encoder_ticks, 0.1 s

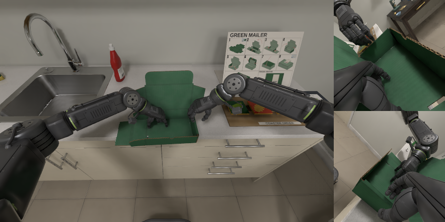R joints 76 50 -84 98 107 -60 -53, 499 -133 993, 5 0 -100, -4 100 0, 29, tips 13 19 105, 17 60 105, 4 60 105, -10 60 102, -23 62 92. L joints 64 34 -77 90 90 -56 -37, 512 39 929, 0 -1 -100, -10 99 -1, 47, tips 14 3 104, 14 -77 107, 5 -37 62, -9 -33 55, -18 -32 51. Torso joints 779. Base. Head 0 48. Camera 135 0 1448, 67 0 -74, 0 -100 0
2918,2611,1096,3159,3269,1363,1443,29,13,19,105,17,60,105,4,60,105,-10,60,102,-23,62,92,2776,2433,1175,3070,3073,1408,1624,47,14,3,104,14,-77,107,5,-37,62,-9,-33,55,-18,-32,51,779,0,0,2048,2048,2591

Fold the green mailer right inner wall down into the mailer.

2902,2618,1096,3153,3269,1368,1423,29,13,18,104,17,60,105,3,61,105,-10,60,102,-23,62,92,2809,2483,1189,3182,3052,1386,1737,52,13,8,103,13,-84,105,5,-37,62,-9,-34,55,-17,-32,51,780,0,0,2048,2048,2590
